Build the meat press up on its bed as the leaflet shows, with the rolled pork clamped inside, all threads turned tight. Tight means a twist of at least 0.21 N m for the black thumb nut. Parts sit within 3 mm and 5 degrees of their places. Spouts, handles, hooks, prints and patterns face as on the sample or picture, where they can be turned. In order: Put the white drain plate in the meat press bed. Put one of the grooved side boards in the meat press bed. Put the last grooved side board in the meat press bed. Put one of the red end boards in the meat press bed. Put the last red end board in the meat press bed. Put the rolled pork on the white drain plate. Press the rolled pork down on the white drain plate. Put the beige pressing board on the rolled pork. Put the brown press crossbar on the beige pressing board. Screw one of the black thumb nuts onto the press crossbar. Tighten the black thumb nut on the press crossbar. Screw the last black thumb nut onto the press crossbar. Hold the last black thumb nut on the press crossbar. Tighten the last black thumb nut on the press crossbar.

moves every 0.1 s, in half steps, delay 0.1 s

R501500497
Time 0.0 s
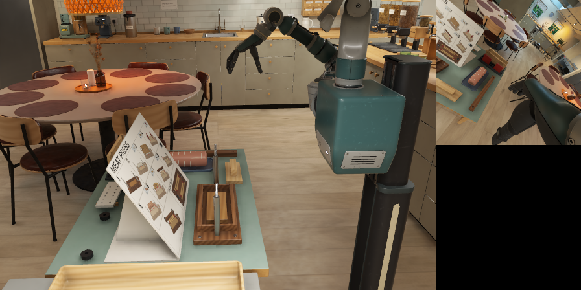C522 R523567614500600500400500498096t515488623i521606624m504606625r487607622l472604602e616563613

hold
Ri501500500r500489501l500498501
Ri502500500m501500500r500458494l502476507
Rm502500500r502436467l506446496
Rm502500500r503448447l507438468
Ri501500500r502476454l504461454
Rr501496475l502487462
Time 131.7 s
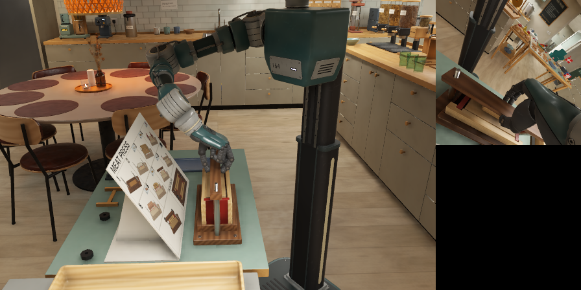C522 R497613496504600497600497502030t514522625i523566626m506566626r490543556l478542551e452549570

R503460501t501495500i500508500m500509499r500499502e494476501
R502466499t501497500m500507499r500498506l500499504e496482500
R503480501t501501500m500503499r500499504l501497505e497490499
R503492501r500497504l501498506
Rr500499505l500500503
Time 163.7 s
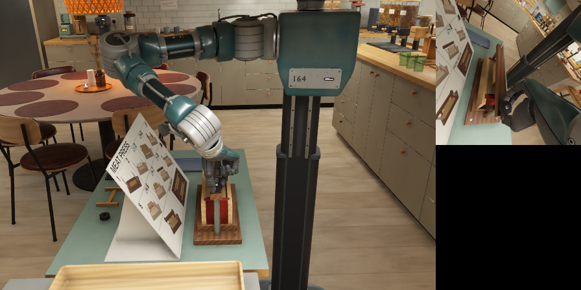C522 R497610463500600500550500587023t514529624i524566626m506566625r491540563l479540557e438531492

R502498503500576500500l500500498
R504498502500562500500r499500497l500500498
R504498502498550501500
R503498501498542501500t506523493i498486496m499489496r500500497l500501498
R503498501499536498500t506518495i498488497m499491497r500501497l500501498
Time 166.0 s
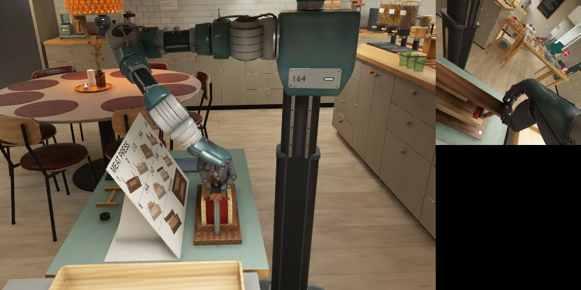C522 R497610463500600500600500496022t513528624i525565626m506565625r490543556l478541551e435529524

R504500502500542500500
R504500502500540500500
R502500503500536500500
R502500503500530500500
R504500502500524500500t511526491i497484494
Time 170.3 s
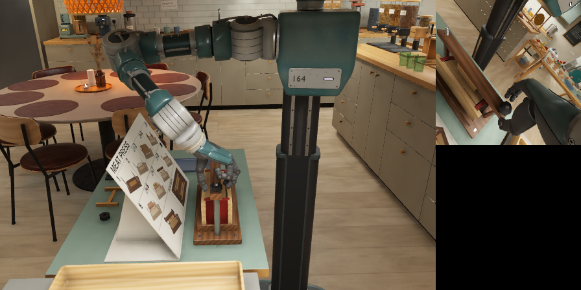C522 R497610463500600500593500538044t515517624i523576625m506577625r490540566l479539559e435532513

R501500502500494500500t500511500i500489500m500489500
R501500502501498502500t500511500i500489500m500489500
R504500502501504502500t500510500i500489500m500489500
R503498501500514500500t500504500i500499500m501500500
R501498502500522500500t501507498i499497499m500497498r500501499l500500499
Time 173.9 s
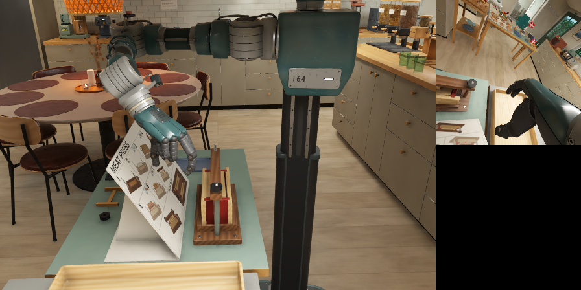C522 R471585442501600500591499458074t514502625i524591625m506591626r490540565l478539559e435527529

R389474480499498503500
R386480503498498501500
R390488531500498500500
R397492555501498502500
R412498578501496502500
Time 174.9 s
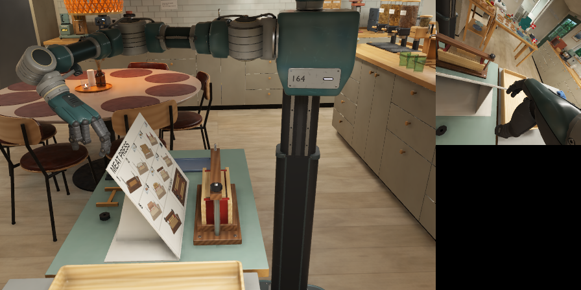C522 R420583462501600500592499462073t515502625i524591625m506591626r490540566l478539559e437525537

R482598570
R485604566
R487604562
R489602558498498501500
R493592549
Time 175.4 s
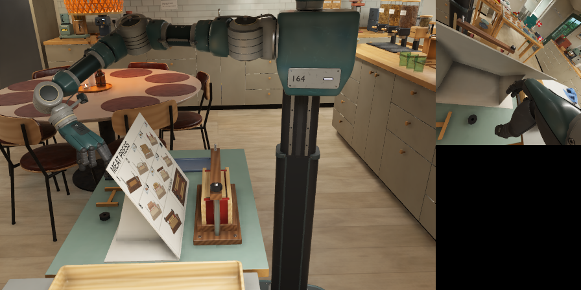C522 R414609480501600500592499462073t515502625i524591625m506591626r490540566l478539559e438524540

R494580536
R499568522501500502500
R501560509
R502554503
R503550501
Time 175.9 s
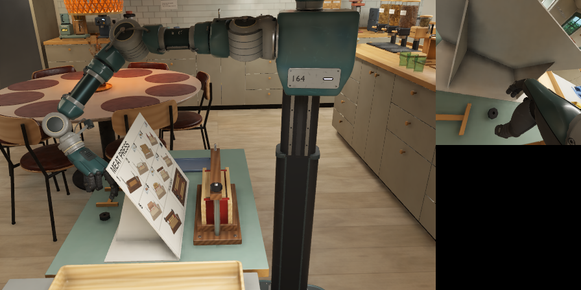C522 R412631489500600500593500462073t515502625i524591625m506591626r490540566l478539559e436528532

R503540501
R503528501
R503518501
R504510502
R504504502
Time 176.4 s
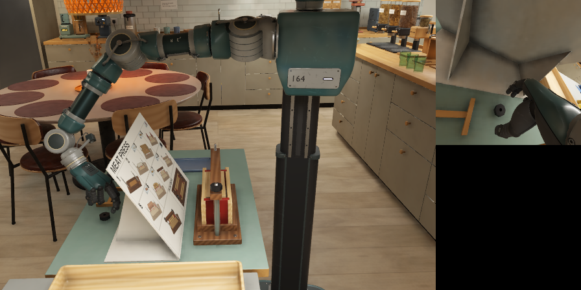C522 R412641489501600500593500462073t515502625i524591625m506591626r490540566l478539559e435533523

hold
hold
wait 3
R504496500
hold
hold
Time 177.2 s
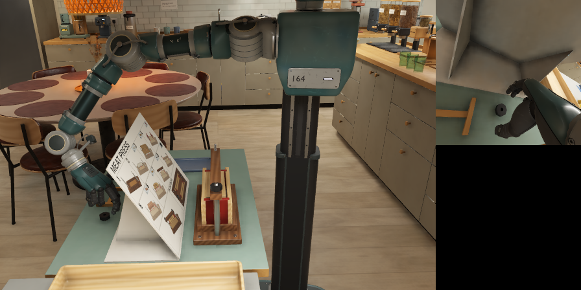C522 R412642489500600500593500462073t515502625i524591625m506591626r490540566l478539559e435534523

hold
R504506500t500503500i500495500m500495500
R503516498t500509500i500489500m500490500
R504524500t500510500i500488500m500488500
R504526502t500510500i500488500m500488500
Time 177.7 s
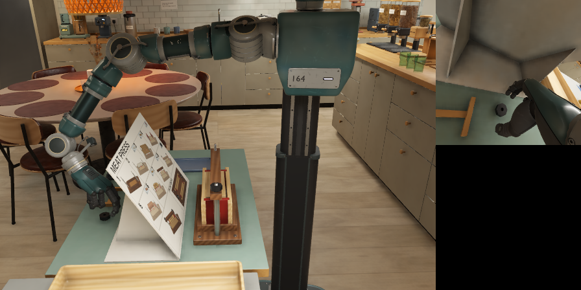C522 R412645488501600500593499462062t515507625i524583625m506584626r490540566l478539559e435535522

R504520502t500509500i500488500m500487500
R501512502t500509500i500488500m500487500
R503504501t500510500i500488500m500487500
Rt500510500i500488500m500487500
R503498501t500511500i500495500m500494500e502514503
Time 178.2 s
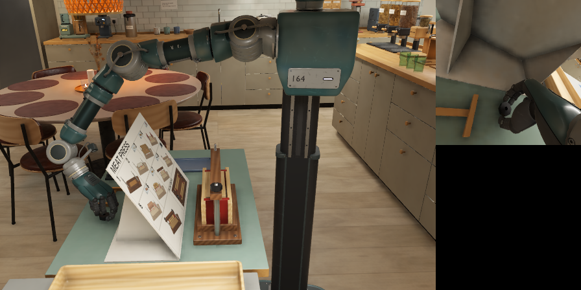C522 R413649489501600500592499462029t515521625i524565626m506565626r490540566l478539559e436540521

Rt500501499i500499500m500498499
Rt500507498i499498499m500497498r500501499
Rt501512497i499494498m500493497r500500497l501500497
Rt501516496i499493497m500492496
Rr500500497
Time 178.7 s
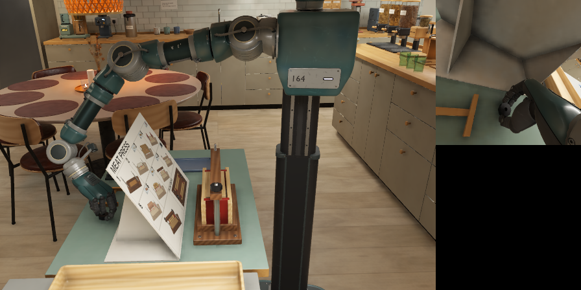C522 R413649489501600500592499462025t515523625i524562625m506563626r490540564l479539558e436541522

Rt501516496i499492498m500491496r500500497l501500498
Rr500500497l501500498
Rr500500497l500500498
R504496502m499491497r500500497l500500498
R503490501
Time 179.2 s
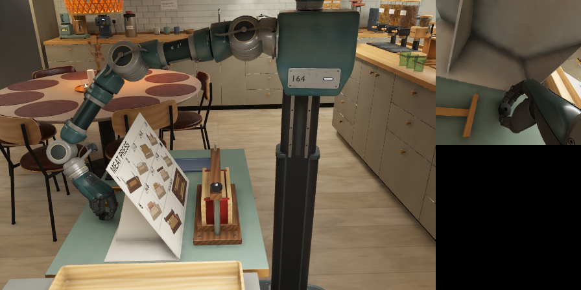C522 R413649489501600500592499462024t515523624i525562625m507562625r491540560l479539555e436541522

R503476501r499501498l500501498
R503456501
R504428502
R504406502r500501499l500501498
R502392503
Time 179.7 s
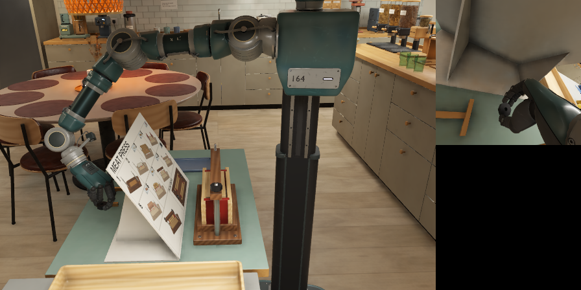C522 R413637489500600500593500462023t515523624i525562625m506562626r490540558l478540553e435533526

R504388502
R503384501r500501499
R503384501
R503384501
R503384501r500501499l500501500
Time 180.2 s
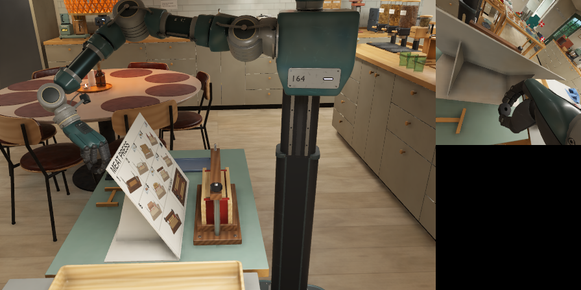C522 R412607489500600500593500462023t515523624i525562625m506562626r490542556l478541551e438513538

R503384501e518454522
R503390501
R503404501
R502422499
R502450499
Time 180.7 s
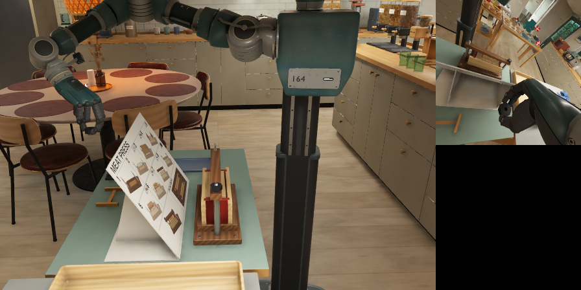C522 R412578489500600500593500463023t515523624i525562625m506562626r490543556l478542551e444501545

R502476499
R503492501
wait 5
R502500499
hold
hold
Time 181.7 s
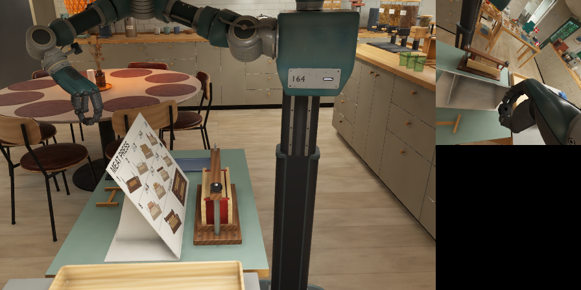C522 R412573489500600500593500462023t515523624i525562625m506562626r490543556l478542551e445499546

hold
B498503500
B491510500
R506498501 B481521500
B471532500
B465541500
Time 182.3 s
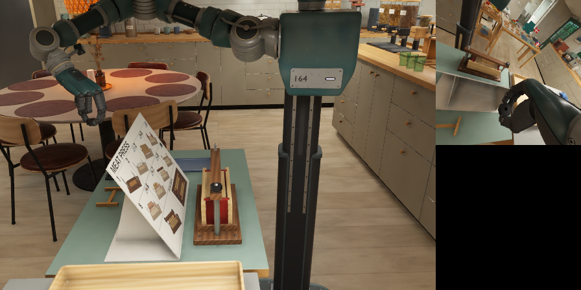C522 R416574491501600500593499463023t515523624i525562625m506562626r490543556l478542551e450499549

B461545501
B461545501
B464542501
B469536501
B476527501
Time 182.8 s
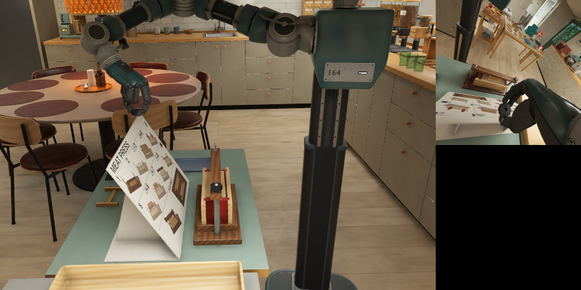C522 R443573508500600500593500463023t515523624i525562625m506562626r490543556l478542551e475499565

B485516501
B495506500
hold
Ri498492497
hold
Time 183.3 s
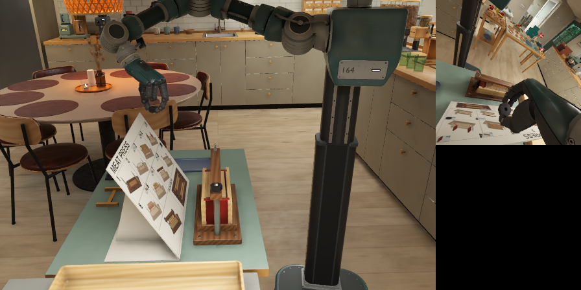C522 R452574513500600500593500463023t515523624i525562625m506562626r490543556l478542551e484500570

hold
hold
hold
hold
hold
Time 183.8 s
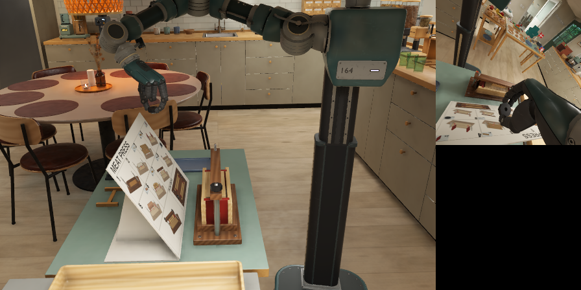C522 R452573513500600500593500463023t515523624i524561625m506562626r490543556l478542551e484499570

hold
R503496501
R506494501e495516503
R508492502500494500500e496518505
R514492503500486500500e497514502
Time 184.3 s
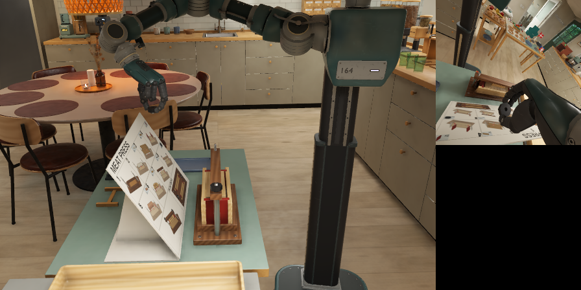C522 R452573513500600500593500463023t515523624i524561625m506562626r490543556l478542551e484500571

R523498507500472500500
R535506511500456500500
R543518513500444500500
R547528515500436500500
R551532518500432500500
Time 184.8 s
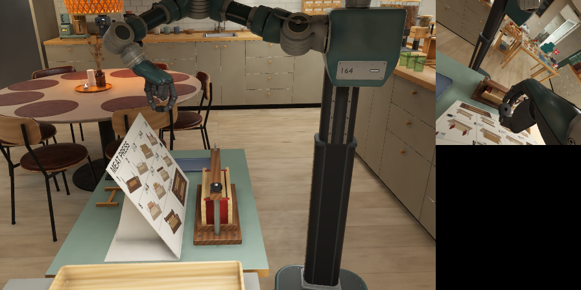C522 R459574515500600500600500494023t515523624i524561625m506562626r490543556l478542551e484501572

R551534518500432500500e496496486
R551534518500432500500e496494486
R551534518503432501500
R553534517502432499500
R551536518500432500500
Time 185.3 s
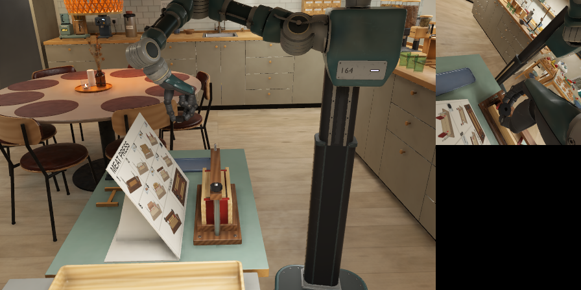C522 R472583520500600500584500555023t515523624i524561625m506562626r490543556l478542551e483501570

R551536518500432500500
R552534519502432499500
R553534517502434499500
R553536517500434500500
R548536517500436500500
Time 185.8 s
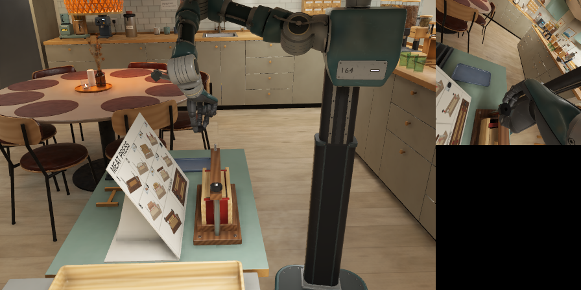C522 R485593525500600500535500594023t515523624i524561625m506562626r490543556l478542551e482502568

R545534515500442500500
R535528511500456500500
R524522509500470500500
R512514504500484500500
R506508501
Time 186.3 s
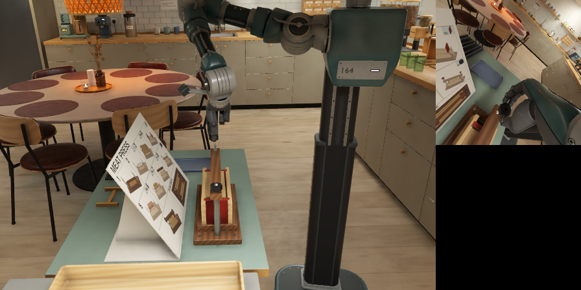C522 R495602528500600499488501599023t515523624i524561625m506562626r490543556l478542551e480505564

hold
R503500501
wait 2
R504500502
R504502502
R502504503
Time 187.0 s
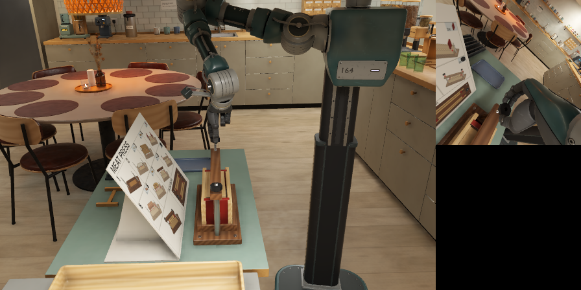C522 R495603529500600499486501599023t515523624i524561625m506562626r490543556l478542551e480506563

R502506503
R502506503
R503506501
R503506501
R503506501
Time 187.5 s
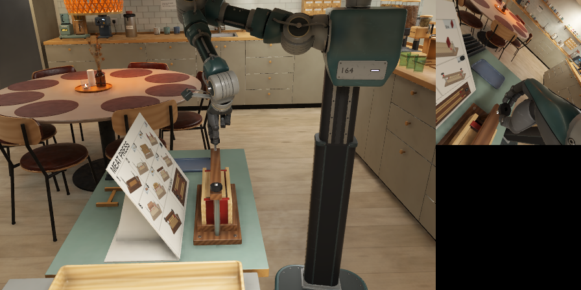C522 R496605529500600500486500599023t515523624i524561625m506562626r490543556l478542551e480506563

R503504501
R503502501
hold
hold
R502504499
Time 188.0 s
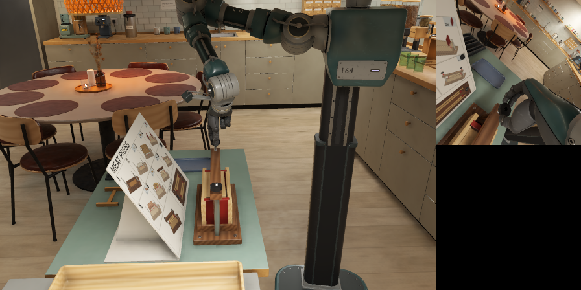C522 R496606529500600500486501599023t515523624i524561625m506562626r490543556l478542551e479507562

R502510499
R503514501
R503514501
R503510501
R503506501500502500500
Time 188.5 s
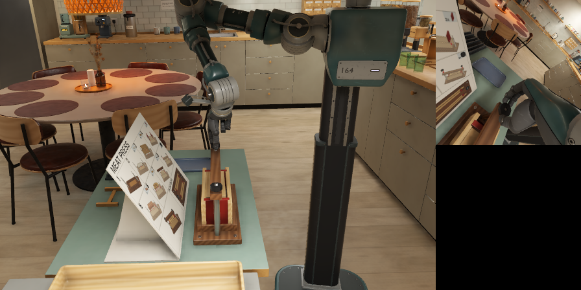C522 R496609529500600500486500599023t515523624i524561625m506562626r490543556l478542551e479509561

R504502500500516500500
R504502500500532500500
R504502500500556500500
R504500500500574500500
R503500498500582500500
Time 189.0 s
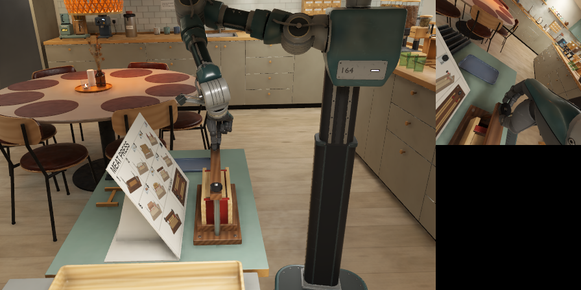C522 R496609529500600500517500599023t515523624i524561625m506562626r490543556l478542551e479509562

R503502498500582500500
R504502500498580501500
R504500500498578501500
R503502498500568500500
R504502500500552500500
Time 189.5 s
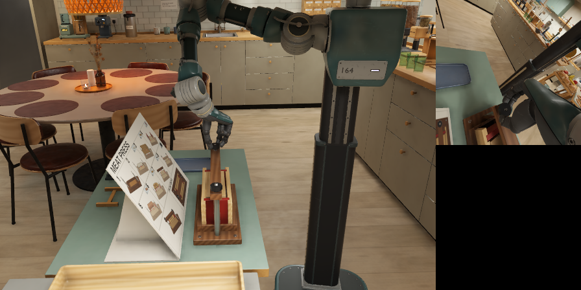C522 R496609529500600500578500562023t514523624i524561625m506562626r490543556l478542551e481503566

R503500501498528501500
R503500501498510501500
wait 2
R502500499t501508499i499496499m500496499
R499500498t500499500i500499500m500499500
Ri500501500m500501500
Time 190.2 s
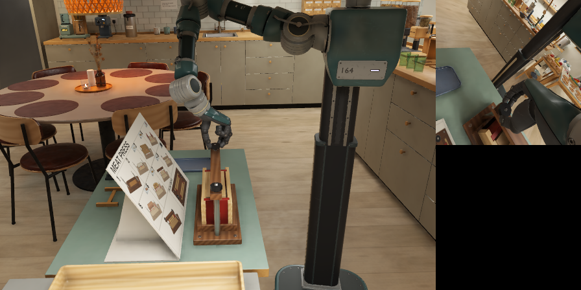C522 R497609529500600500588500547024t514523624i524561625m506562626r490543556l478542551e483501568

R498500497500500500500t500498500i500502500m500501500
R496500498t500498500i500502500m500502500
R499500498t500497500i500502500m500502500
R511504498t500493500i500511500m500512499r500500503l500498503
R520506502t501494500i500514499m500514498r500499503l500499503
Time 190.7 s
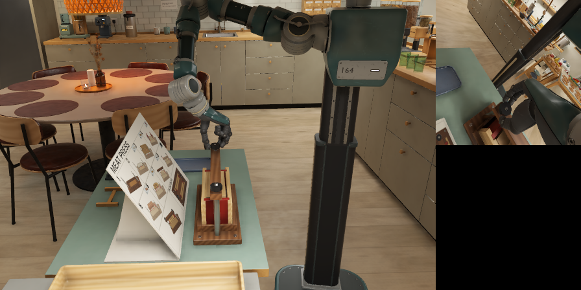C522 R496609528500600500588500547031t514520624i525565626m506566626r490543556l478542551e482501568

R519504519t501498500i499511500m500511499r500498507l501498506
R513500536t501501500i499504500m500503500r500499504l501499503
R516498537t501503500i499499500m500499500r500500504
R523498530t502507500m500498500r500500503l500500502
R533500515t501511500i500499500
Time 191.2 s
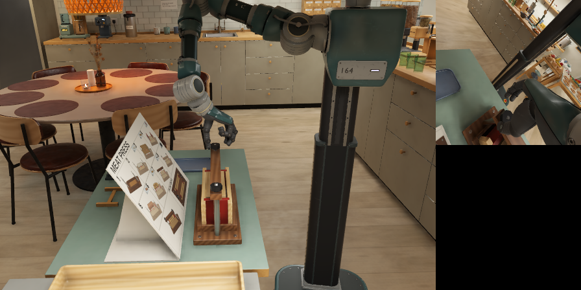C522 R499610533500600500588500547053t514509625i524577625m506578625r490541562l479540556e484499569

R536500501t499513499
R534498486t496513499r500500502l500500502
R525500475t493511498r500499501
R512500467t490505499r500499501
R497502464t491499500l501499501
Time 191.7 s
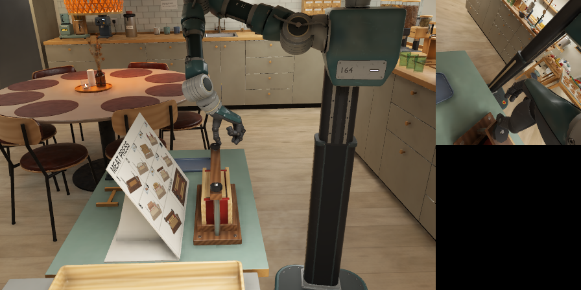C522 R506610534500600500589500547037t520524624i524576625m506577625r490541566l478540559e484499569

R482502471t493494501
R472502482t495491501
R468502494t499488502
R470502509t503486502
R478500521t507487502
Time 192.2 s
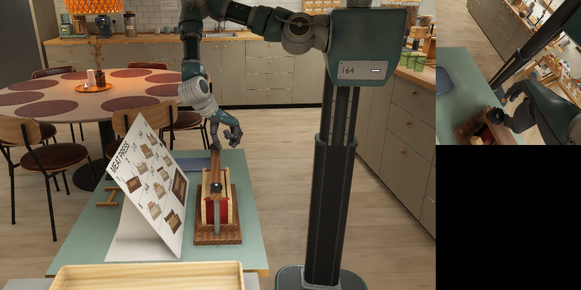C522 R502610528500600500588500547036t507526622i524576625m506577625r490540566l479539560e482502567

R489500531t510491501
R504500533t511497501
R516498530t510502501
R527498521t508507500
R533498508t504510500
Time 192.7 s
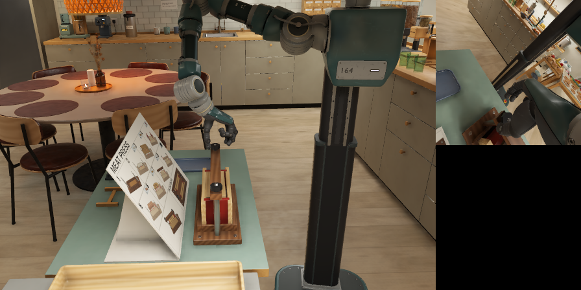C522 R499610534500600500588500547055t515507624i524576625m506577625r490540566l479539560e484498569

R532500494t501512500
R529500482t496512500
R520500471t494510499
R506500464t489506499
R489502464t490499500
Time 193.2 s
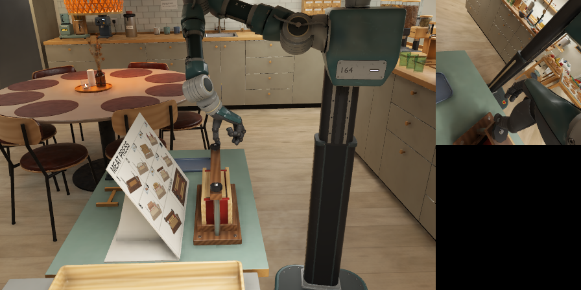C522 R506610534500600501589500546039t526523624i524576625m506577625r490540566l479539560e484499569

R478502472t487493501
R469504484t490487502
R465504496t493482503
R469504515t499479503
R479502527t505482502
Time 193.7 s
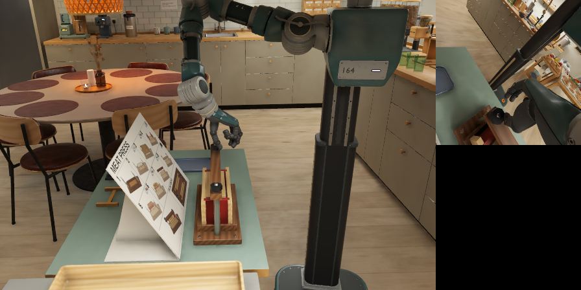C522 R502610528500600500588500547034t506528622i524576625m506577625r490540566l479539560e482502567

R497500533t510489501
R512498530t511496501
R524498523t509502501
R529498513t506507500
R532500499t503511500
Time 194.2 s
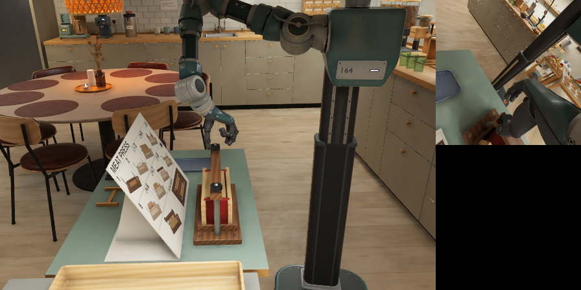C522 R500611535500600500588500547058t515504624i524576625m506577625r490540566l479539560e484498569

R530500488t499514500
R525500475t495515500
R515500467t490514500
R502502461t486509499
R484502463t485501500
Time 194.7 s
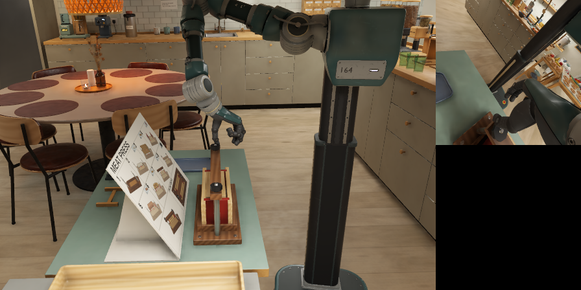C522 R506610533500600501589500546039t528522624i524576625m506577625r490540566l479539560e483499569

R471504476t486492501
R466504491t490486502
R468504508t496482502
R475502520t502482502
R487500529t507486502
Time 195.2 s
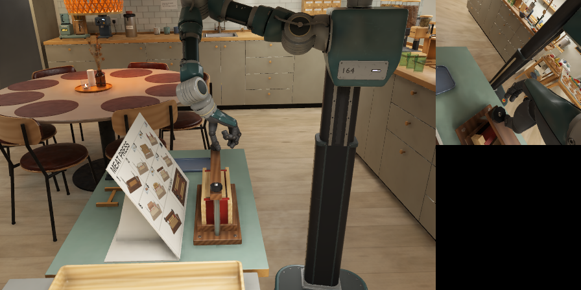C522 R501611528500600500588500547037t503524622i524576625m506577625r490540566l479539560e482502567

R503500531t511493502
R518500529t512500501
R527500521t512506501
R533500508t509511500
R533500496t504515500
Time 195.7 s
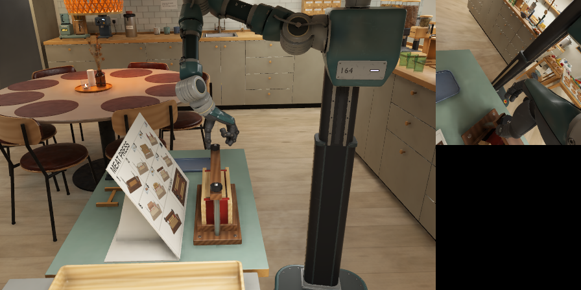C522 R501611535500600500588500547058t516503624i524576625m506577625r490540566l479539560e484498569

R529500482t498516500
R520498471t495514500
R506500464t492509500
R490502461t490502500
R476504465t488495501
